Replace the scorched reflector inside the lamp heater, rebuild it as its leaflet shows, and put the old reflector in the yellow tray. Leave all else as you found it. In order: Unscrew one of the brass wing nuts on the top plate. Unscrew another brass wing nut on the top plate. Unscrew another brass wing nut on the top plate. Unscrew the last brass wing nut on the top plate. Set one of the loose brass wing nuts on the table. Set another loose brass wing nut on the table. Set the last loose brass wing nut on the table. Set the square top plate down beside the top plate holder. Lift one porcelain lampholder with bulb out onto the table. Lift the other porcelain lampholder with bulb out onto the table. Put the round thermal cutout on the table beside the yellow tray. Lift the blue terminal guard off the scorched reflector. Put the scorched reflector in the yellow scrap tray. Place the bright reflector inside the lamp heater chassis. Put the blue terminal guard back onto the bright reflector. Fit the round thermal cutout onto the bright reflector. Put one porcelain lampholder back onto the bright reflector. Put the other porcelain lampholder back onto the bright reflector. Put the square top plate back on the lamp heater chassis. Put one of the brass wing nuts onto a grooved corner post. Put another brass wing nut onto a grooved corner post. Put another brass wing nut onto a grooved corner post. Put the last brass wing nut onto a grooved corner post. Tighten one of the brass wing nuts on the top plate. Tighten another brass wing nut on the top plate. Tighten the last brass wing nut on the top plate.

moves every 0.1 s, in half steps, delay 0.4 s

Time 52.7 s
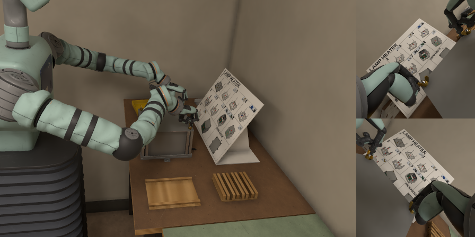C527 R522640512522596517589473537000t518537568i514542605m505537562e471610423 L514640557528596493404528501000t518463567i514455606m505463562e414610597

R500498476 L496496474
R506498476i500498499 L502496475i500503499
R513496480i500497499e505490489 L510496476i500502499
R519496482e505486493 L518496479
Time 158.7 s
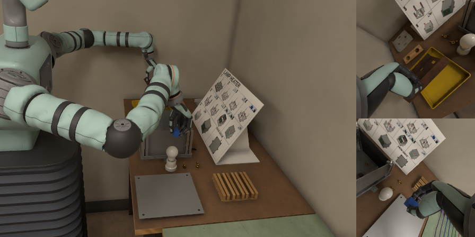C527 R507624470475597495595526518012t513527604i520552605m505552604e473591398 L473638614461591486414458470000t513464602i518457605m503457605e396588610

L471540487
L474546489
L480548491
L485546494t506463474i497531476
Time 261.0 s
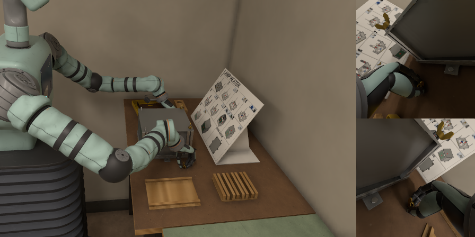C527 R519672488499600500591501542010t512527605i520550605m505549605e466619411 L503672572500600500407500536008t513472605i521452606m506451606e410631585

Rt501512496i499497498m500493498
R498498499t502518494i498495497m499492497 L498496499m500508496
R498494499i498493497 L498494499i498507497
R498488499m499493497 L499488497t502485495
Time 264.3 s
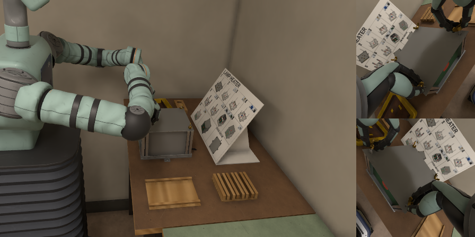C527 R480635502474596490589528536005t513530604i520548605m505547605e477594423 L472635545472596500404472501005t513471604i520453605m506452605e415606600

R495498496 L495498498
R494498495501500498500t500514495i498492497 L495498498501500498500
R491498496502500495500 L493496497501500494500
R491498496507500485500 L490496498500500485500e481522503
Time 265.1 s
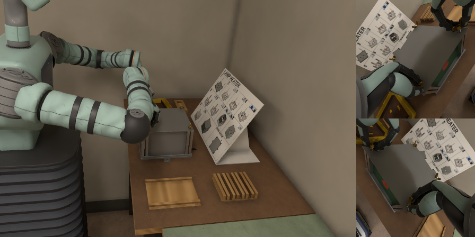C527 R480637501477597491589525537005t512530604i520548605m505547605e476596422 L471637544475597501403475501005t513470604i520453605m506451605e414607600

R497504497504500491500 L496504498500500489500
R499504497 L497504497
R498502499501500498500 L499504497
R498500499
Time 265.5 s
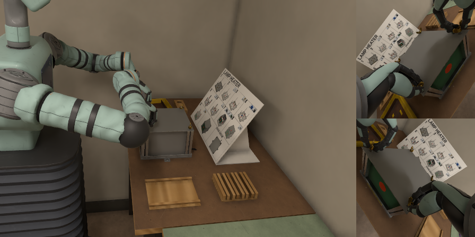C527 R479638501493600497592508538005t512530604i520548605m505547605e476598420 L471638544492600500400492501005t513470604i520453606m506451606e407613601

hold
R499498497
Li499506498m499509496
hold
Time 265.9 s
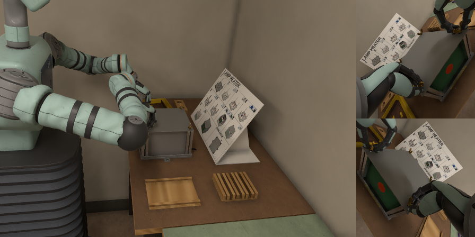C527 R479639501498600499592503538005t511530604i520548605m505547605e475600419 L471639544497600500400497501005t513470604i520453605m506451605e404616600

hold
Rt501507498i499496499m500496499 Lt501493498i499503499m499505498
R499496497t500499500i500499500m500499500 L497496497t500501500i499500500m501500500
R499494497i500501500m500501500 L497494497i500499500m500499500
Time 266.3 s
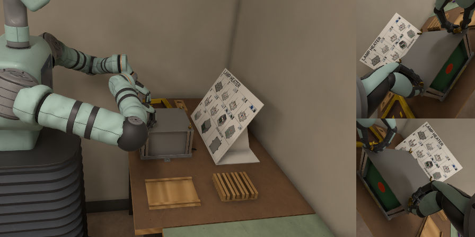C527 R479639501497600499592503538005t511529604i520548605m505547605e475600419 L471639544497600500400497501005t513470604i520453605m506451605e404616600

R498492499t500499500i500502500m500502500 L499490497t500501500i500498500m501498500
R496478498t500499500i500503500m500503500 L497476497t500502500i500498500m500498500
R495464496501500498500t500498500i500503500m500503500 L496464498499500497500t500502500i500497500m500497500
R492464494506500492500t500492500i500509500m500510500 L491464500497500488500t500508499i499490499m500492499
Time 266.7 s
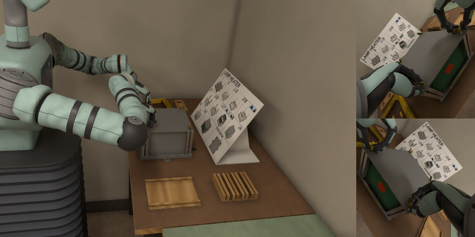C527 R479639501497600499592503538007t511528604i520548605m505547606e475600419 L471639544497600501400497501007t513471605i520453606m505451606e404616600

R485472493513500482500t501491500i500509500m500511500e497508488 L483472503495500478500t500509500i500489500m500491500
R479484493517500477500e493520486 L479486504494500473500i500491500
R477494492518500475500m500504500 L479496504493502471500m499497500e434538501
R482500492514500478500t501499500 L481498503494502475500e435548493
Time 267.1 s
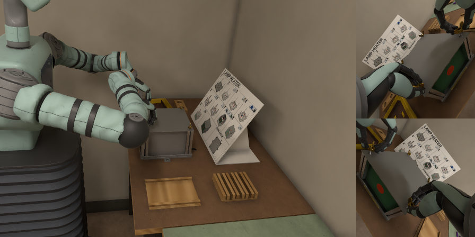C527 R479635501498600499592502538011t511527605i520551605m505550605e476597420 L471635544498600500400498501012t512473605i520450606m506448606e406613601

R484500493513500482500i500501500 L488496497496502480500e452616432
R490500493508500488500 L495498498499500488500e471654379
R496500494504500495500 L497502503500498496500e487624373
Le498566416
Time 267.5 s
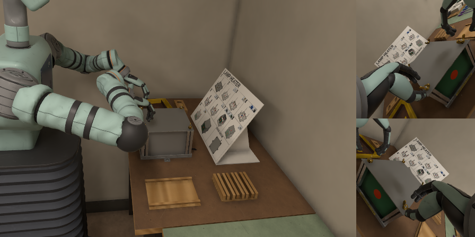C527 R476631500514598511591483538029t512518605i520560605m505561605e475599417 L467632545516599496401517501029t512481605i520440606m506439606e394617603

R498498499 L498500499
hold
hold
hold
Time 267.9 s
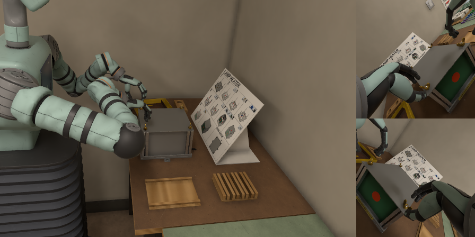C527 R474632499523596517589472536030t513518605i520561605m505561605e474603415 L466632546526596492403526501030t512482605i520439606m505440605e387645580

Lt507497500i500495500m500498500
Lt528484497i501482499m500485503
Lt542467485i502457489m500467501
Lt538452471i502449479m499443487
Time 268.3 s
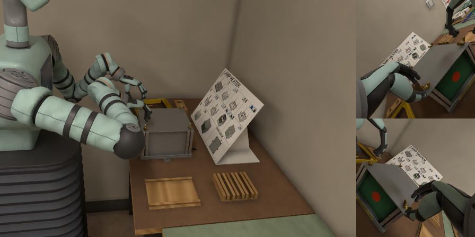C527 R474632500523596517589472536030t513518605i520561605m505561605e474603415 L466632546526596493403526501030t512482605i520439606m505440605e387645580

Lt514447462i501460478m498451483
Lt493458469
Lt492477482m499491493
Lt494491493i498503503m500500499
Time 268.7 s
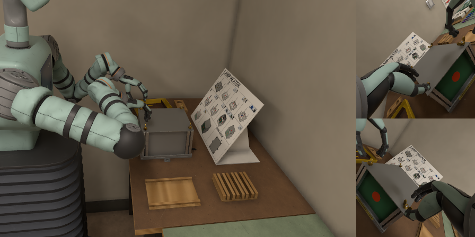C527 R474632500523596517589472536030t513518605i520561605m505561605e474603415 L466632546526596493403526501034t538470603i521421605m505425608e387645580

Lt497506505i493524518m499521511
Lt492519511i491553525m500564507
Lt483531510i495570516m501578482
Lt473538500m502562461
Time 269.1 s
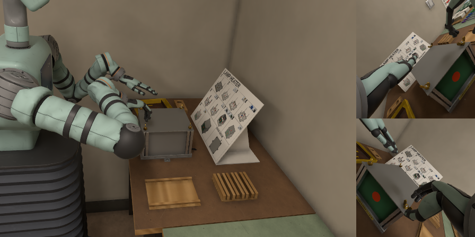C527 R474632500523596517589472536030t513518605i520561605m505561605e474603415 L466632546526596493403526501025t552417565i522381583m503377592e387645580

Lt477530494i500530498m502528466
Lt484521496m501507484
Lt492510497i500503499m500502494
Li500501500m500500495
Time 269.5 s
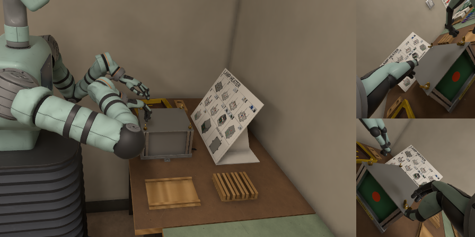C527 R474632500523596517589472536030t513518605i520561605m505561605e474603415 L466632546526596493403526501000t543430574i514427608m503436601e387645580

Rt507503500i501506500m500502500 Lt498502498i501504499
Rt528515497i501520499m500513502 Li500503499
Rt542533485i502540491m500537500
Rt538548471i502547482m499552491
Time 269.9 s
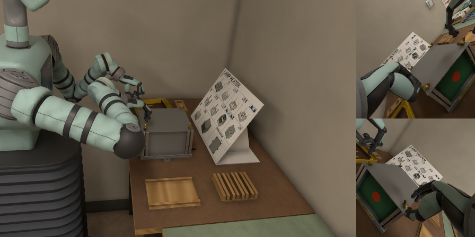C527 R474632500523596517589472536030t513518605i520561605m505561605e474603415 L466632546526596493403526501000t520461569i514456606m505464566e387645580

Rt513554462i501535482m498553479
Rt492542469i500523483m498533481
Rt492522482m499515488
Rt494508493i498500501m500501498
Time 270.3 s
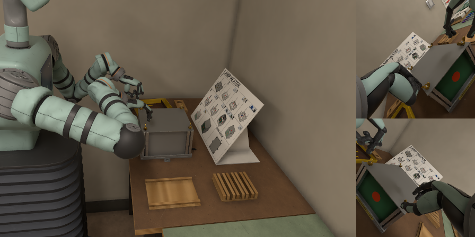C527 R474632500523596517589472536035t538530603i521580605m505575608e474603415 L466632546526596493403526501000t518463567i515461604m505463562e387645580

Rt498494504i494477518m499475515
Rt492481510i492448525m500432511
Rt483469510i494431517m501419484
Rt473462501i498443505m502438461
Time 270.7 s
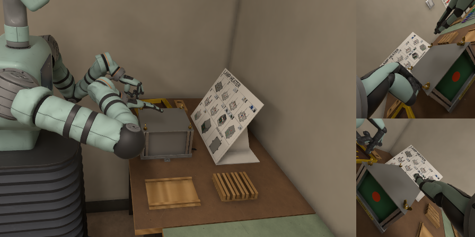C527 R474632500523596517589472536026t551583565i522618584m503626589e474603415 L466632546526596493403526501000t518463567i515462604m505463562e387645580

Rt477470495m502473463
Rt485480496
Rt492490498i500495499m500499494
Rt496498497i500497499m500499497
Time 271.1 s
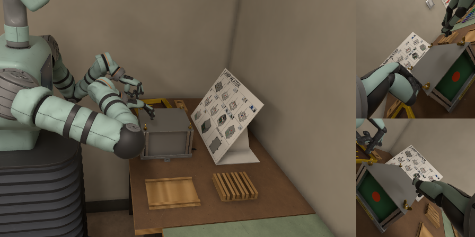C527 R474632500523596517589472536000t542569573i514574608m503564601e474603415 L466632546526596493403526501000t518463567i515462604m505463562e387645580

Rt498501502i500502501m500499500
Rt498497517i500518503m500501512
Rt496479534i501534503m499515532
Rt495457532i503540499m499542539
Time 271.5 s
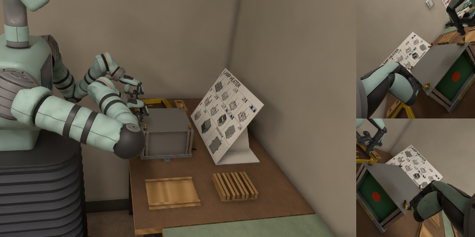C527 R474632500523596517589472536000t520538570i514542605m505537564e474603415 L466632546526596493403526501000t518463567i515462604m505463562e387645580

Rt496458520i504534497m500550529
Rt497467504i505521496m502539512
Rm502520501
Rm501507499
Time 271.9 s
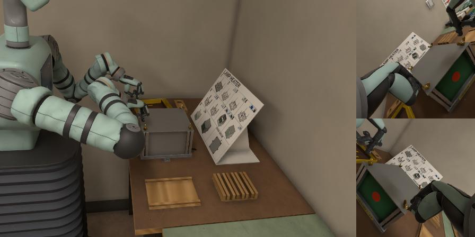C527 R474632500523596517589472536000t517536585i514554608m505538577e474603415 L466632546526596493403526501000t518463567i515462604m505463562e387645580

Rt500497499
hold
Rt501500500
Rt516510503i501506498m500504500
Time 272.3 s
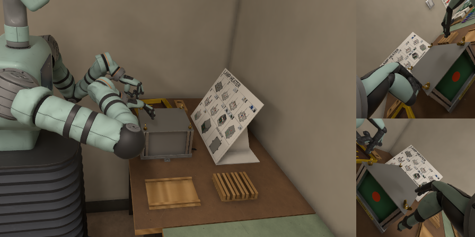C527 R474632500523596517589472536080t513493604i519587605m505587606e474603415 L466632546526596493403526501000t518463567i515462604m505463562e387645580

Rt541534497i501514493m499515497
Rt550559482i502527482m499528490
Rt532576465i502525481m498528487
Rt497571461m499523485
Rm499513490
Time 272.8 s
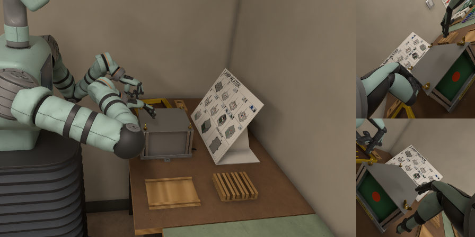C527 R474632500523596517589472536080t516491604i520590604m506590605e474603415 L466632546526596493403526501000t518463567i515462604m505463562e387645580

Rt484520489i500503497m500507493
Rt493502501i497492507m499495505
Rt495489508i492467519m499457518
Rt490476511i492440521m500420502
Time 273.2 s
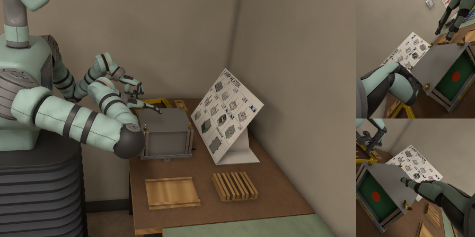C527 R474632500523596517589472536040t567565574i522615588m504621593e474603415 L466632546526596493403526501000t518463567i515462604m505463562e387645580

Rt480466506i495438512m502420474
Rt474464497i500453501m502451458
Rt480472495i501477497
Rt488484496
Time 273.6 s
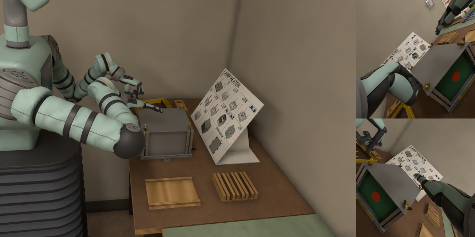C527 R474632500523596517589472536016t549583567i519607594m503616596e474603415 L466632546526596493403526501000t518463567i515462604m505463562e387645580

Ri500497499m500499496
R498500499t498498499i500497499 L498502499
R500516500t499499499 L499516502
R500530500t498499499i500499500 L500530504
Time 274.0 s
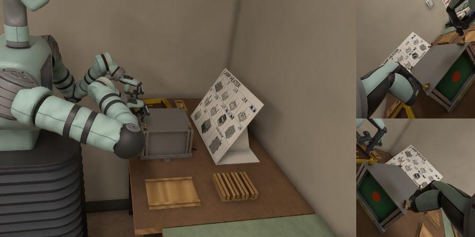C527 R474632500523596517589472536000t525545571i514544606m505537567e474603415 L466632546526596493403526501000t518463567i515462604m505463562e387645580

R498532499t498499499i500499500 L499532502
R499526502 L499526502
R503512508 L506512507
R506502516 L513502510
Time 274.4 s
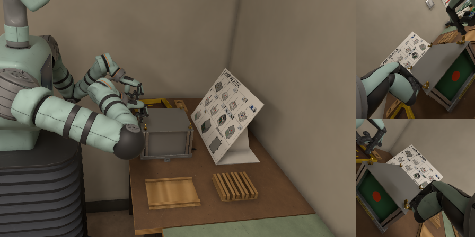C527 R475635500523596517589472536000t520538568i514541605m505536563e473605415 L466635546526596493403526501000t518463567i515462604m505463562e383646579

R512498517 L518498508
R516496514 L521498503
R517496506 L520496496
R520496500 L518496489i500499501
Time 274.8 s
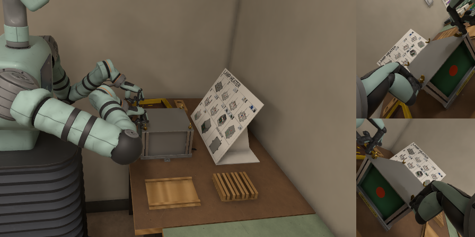C527 R475640501523596517589472536000t518537568i514541605m505536563e472607415 L467640547526596493403526501000t518463567i515462604m505463562e380647578

R520496494i499504501e505484489 L514496484i499495502
R519498487i499505502 L509496480
R514498480 L503498475
R507498475 L496498474
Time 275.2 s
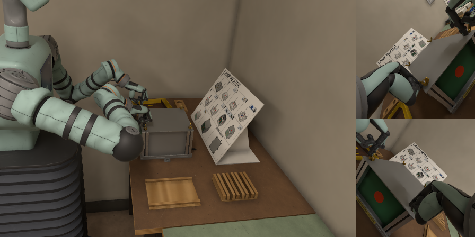C527 R478640504523596517589472536000t518537568i515537603m505536563e473606417 L471640549526596493403526501000t518463567i515463603m505463562e384646578

R499498473i499504501 L489496475i500498501
R490498474i499504501 L481496478i500499500e490510484
R483496479 L475496487i500501500e483510488
R479496484 L475496493e481506498
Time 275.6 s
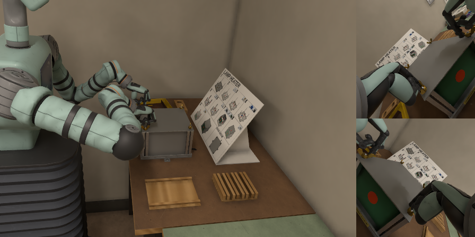C527 R482640503523596517589472536000t518537568i515538604m505536563e473604414 L473640546526596493403526501000t518463567i514460605m505463562e387647576

R476498489i500497499 L476496500e481502503
R477496496498500499500 L478496505e480500506
R476496505i501493498 L482496511e482498510
R479498512i501494498 L485498518e483496512
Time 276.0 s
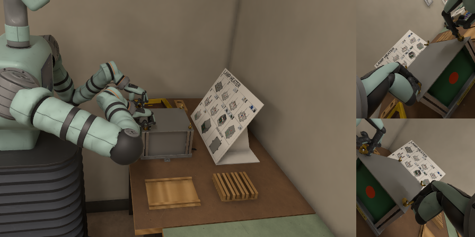C527 R481640498523596517589472536000t518537568i514545606m505536563e473604410 L471640542526596493403526501000t518463567i514457606m505463562e386649574

R485498519i501492498 L493498525i500506498e489494515
R492498523i501495498 L501498531i500506498e496494514
R497498525i501495498 L508498526i500504499e502496510
R505498524 L513498519i500502500e510496507
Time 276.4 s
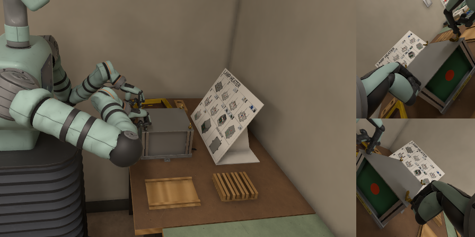C527 R477640497523596517589472536000t518537568i513546606m505536563e472606411 L467640543526596493403526502000t518463567i514454606m505463562e382649574

R512496521i500499500 L519498511i500501500e514498504
R517496516i500501501 L521498503e517498501
R521498507i500501501 L520498496i500501500e519500497
R520498500 L518498490i500499500
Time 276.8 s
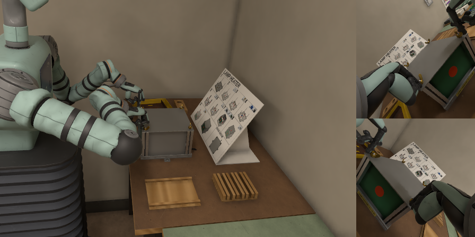C527 R475640500523596517589472536000t518537568i515539604m505536563e472607415 L467640547526596493403526502000t518463567i515462604m505463562e381647577

R519498493i499504501 L514498484i499497501
R517498486 L509498475i499494503
R513498477i499504501 L502498470i498490504
R506498472i499505501 L495500467498500499500i498490504
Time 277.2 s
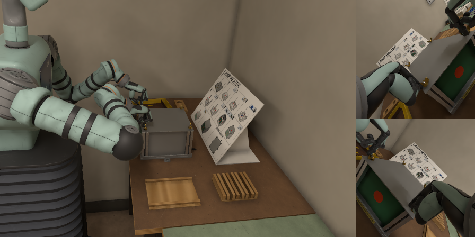C527 R479640504523596517589472537000t518537568i516534602m505536563e473605417 L472640548526596493403526501000t518463567i516467602m505463562e385647577

R498498471i499505501 L487500470i499495502
R488496473i499505501 L479496478i499496501
R480496482i499505501 L474496488
R477496488i499505501e500498496 L475496497i500501500
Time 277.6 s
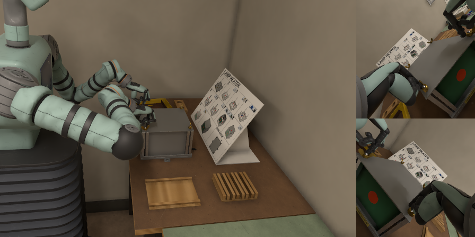C527 R482640503523596516589472537000t518537568i515536603m505536563e473604414 L473639546526596493403526501000t518463567i515461604m505463562e387647576

R476496494 L476496505
R477498498 L479496508i500502499
R478498505i500501500 L485496513
R482498511i500500499 L491498520i500505499
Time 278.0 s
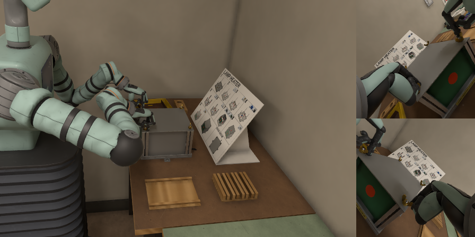C527 R481640498523596517589472536000t518537568i514541605m505536563e473605410 L470640542526596493404526501000t518463567i514455606m505463562e385649574

R487498520i500499499 L497498527i500507498
R493498525i500498499 L503498532i500506498
R499498526 L511500525i500503499
R507498523 L517498516i500502499
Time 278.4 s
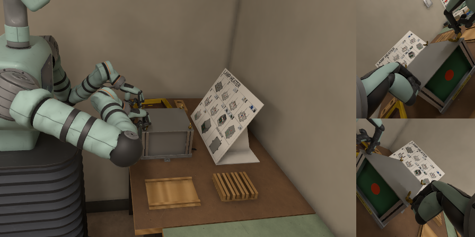C527 R477640497523596517589472536000t518537568i514544606m505536563e472606412 L467640543526596492404526501000t518463567i514453606m505463562e381649575

R513496519i500502500 L520498509i500501500
R519496511i500502500 L523498502i500501500
R521496503i499504501 L520498494i499498501
R521498498i499506502 L517498488i499497501
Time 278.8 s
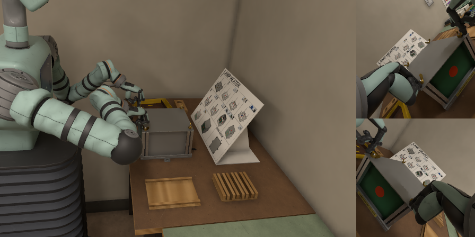C527 R476640501523596516589472536000t518537567i515539604m505536563e472607416 L468640547526596493404526501000t518463567i515462604m505463562e380647577

R519498491i499507502 L513498482i498492503
R515498482i499507502e504486482 L509498475i499493502
R509498475 L500498471i499494502
R502496472i499504501 L491496472
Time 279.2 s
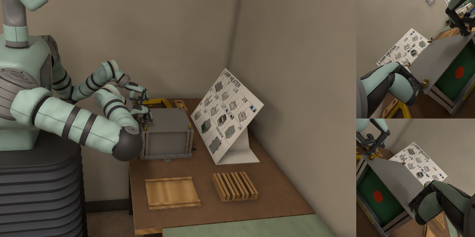C527 R479640504523596516589472537000t518536568i515536603m505536563e473606417 L472640548526596493403526501000t518463567i516467602m505463562e384647578

R494496475i499505501 L484496477i499496501
R486498478i499505501 L479496484
R480498482 L475496491i500499500
R478496486 L476496496
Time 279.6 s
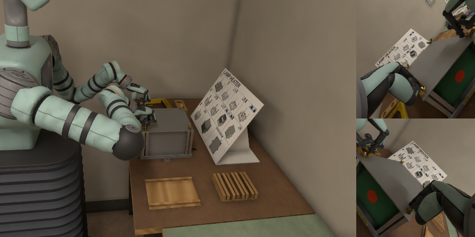C527 R482640502523596517589472537000t518537568i515538604m505536563e473604414 L473640545526596493404526501000t518463567i515460604m505463562e387648576

R477496492 L477496503i500502499
R476498500 L481496509
R477498507i500499500 L486496516i500502499
R481498513 L493496521i500501499
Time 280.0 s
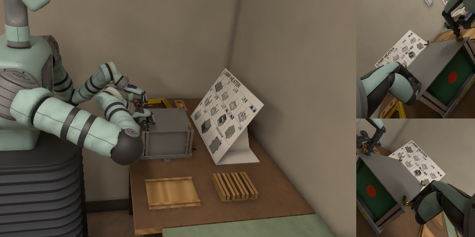C527 R480640498523596517589472536000t518537568i514543605m505536563e473604410 L470640542526596493404526501000t518463567i514456606m505463562e385649574

R487498518i500498499 L499496522
R496498524i500497499 L506498520i500499500
R505498524 L513500519i500499500
R510498522i500501501 L519498515i500499500
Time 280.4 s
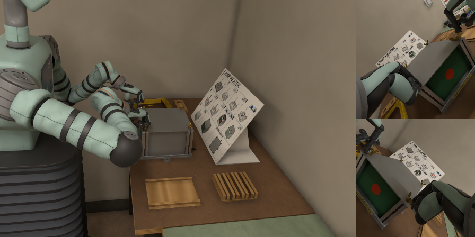C527 R477640497523596517589472536000t518537568i514544606m505536563e472606412 L467640544526596493404526501000t518463567i514459605m505463562e381648576

R514498517i500501500e505488509 L521498507
R518498508 L521498498i500499500
R520498500i500502501 L519498491i499496501
R520498494i499505502 L517498486
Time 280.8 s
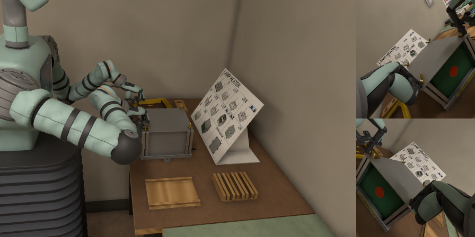C527 R476640501523596517589472536000t518537568i515539604m505536563e472607416 L468640547526596493404526501000t518463567i515463604m505463562e381647578

R518498489i499506502 L511498481i499495502
R514498484 L504498476i499495502
R507496484 Li499495502
L499496488i499495502
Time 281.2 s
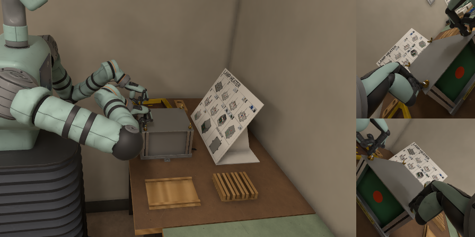C527 R479640504523596517589472537000t518536568i515536603m505536563e473605417 L472640548526596493404526501000t518464568i515465603m505463562e384646578

Ri499504501 Li499496501
R497498497i499504501
R498498495i499505501 L496496494i499498501
R498498486 L492496488i500502499
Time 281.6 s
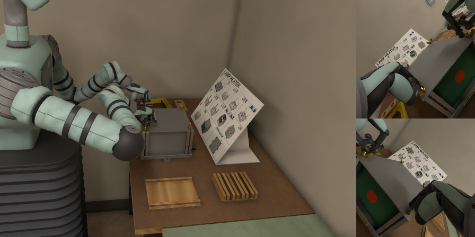C527 R482640502523596517589472537000t518537567i515538604m505536563e473604414 L474640545526596493403526501000t518463567i514459605m505463562e387647576

R496498479i499505502 L489498482
R491498476i499505502 L484498482i500502500
R486496478 L477496487i500501500
R481496483 L475496493i500502500
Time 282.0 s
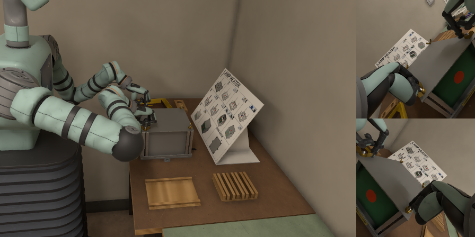C527 R482640502523596517589472536000t518537568i515539604m505536563e473604414 L473640545526596493404526501000t518463567i514455606m505463562e387647576

R477496487 L477496498i500503499
R476498496i500499500e500502504 L480496506
R477498503i500498499 L482496511i501506499
R480496511i500497499 L487496518i501508498e489500506
